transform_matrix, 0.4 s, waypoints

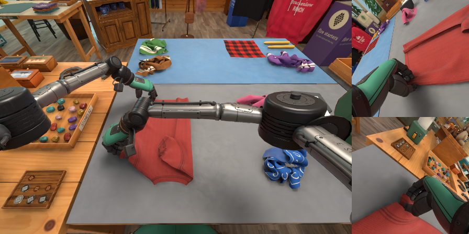R 379 193 18, 0 0 -100, -1 100 0, 17, tips 15 24 124, 21 58 125, 4 54 126, -13 56 122, -28 58 109. L 634 131 16, 0 0 -100, -25 97 0, 13, tips 15 -32 124, 21 -59 125, 4 -60 125, -12 -59 122, -28 -61 109. Base. Head 0 43. Camera 132 -1 499, 65 0 -76, 0 -100 0
right matrix: -1.000 -0.013 0.002 0.379 -0.013 1.000 -0.003 0.193 -0.002 -0.003 -1.000 0.018; gripper: 0.017; thumb: 0.015 0.024 0.124; index: 0.021 0.058 0.125; middle: 0.004 0.054 0.126; ring: -0.013 0.056 0.122; little: -0.028 0.058 0.109
left matrix: -0.968 -0.250 0.003 0.634 -0.250 0.968 -0.004 0.131 -0.002 -0.004 -1.000 0.016; gripper: 0.013; thumb: 0.015 -0.032 0.124; index: 0.021 -0.059 0.125; middle: 0.004 -0.060 0.125; ring: -0.012 -0.059 0.122; little: -0.028 -0.061 0.109
base: 0.000 0.000 0.000
head: -0.001 0.749

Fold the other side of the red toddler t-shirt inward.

right matrix: -1.000 -0.013 -0.003 0.379 -0.012 1.000 -0.002 0.193 0.003 -0.002 -1.000 0.014; gripper: 0.007; thumb: 0.015 0.027 0.124; index: 0.021 0.049 0.125; middle: 0.004 0.047 0.126; ring: -0.013 0.048 0.122; little: -0.028 0.050 0.109
left matrix: -0.970 -0.242 0.004 0.636 -0.242 0.970 -0.001 0.127 -0.003 -0.002 -1.000 0.014; gripper: 0.001; thumb: 0.015 -0.038 0.124; index: 0.021 -0.053 0.126; middle: 0.004 -0.053 0.126; ring: -0.012 -0.051 0.122; little: -0.028 -0.053 0.109
